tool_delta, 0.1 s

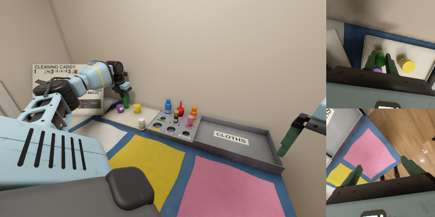R 284 204 131, 0 100 0, 57 0 -82, 110. L -235 344 712, 10 98 20, 90 0 -43, 27. Base. Head 55 30. Camera 408, 0 50 87, 100 0 0

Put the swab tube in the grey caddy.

L501500494500500500497 E500500
